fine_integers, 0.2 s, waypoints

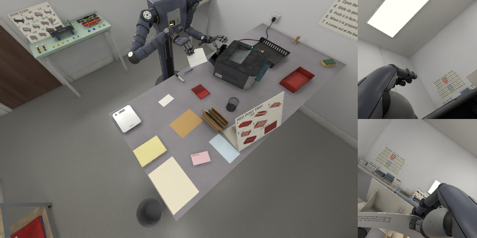R 539 -133 386, 68 19 -71, 71 11 70, 0, tips 14 40 126, 22 51 126, 4 50 126, -12 47 122, -27 48 110. L 463 269 217, 94 13 -32, -32 -4 -95, 96, tips 15 12 123, 21 -106 124, 4 -106 126, -12 -107 122, -28 -104 102. Base. Camera 1263 -717 1084, -42 25 -87, 57 82 -4
53944,-13250,38585,16361,19743,8584,0,1388,3970,12552,2175,5103,12580,392,5043,12572,-1240,4666,12184,-2716,4849,10954,46266,26853,21739,-15146,13311,-9527,9600,1519,1206,12307,2096,-10574,12419,396,-10624,12554,-1223,-10687,12185,-2834,-10399,10243,0,0,0

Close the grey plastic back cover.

53946,-13254,38579,16366,19740,8573,0,1533,4610,12410,2109,4697,12510,407,4891,12507,-1240,4661,12185,-2708,4846,10954,43642,31269,22081,-15525,13288,-9196,9600,1534,1211,12323,2143,-10625,12365,388,-10589,12546,-1220,-10689,12186,-2829,-10412,10235,-3,1,-4
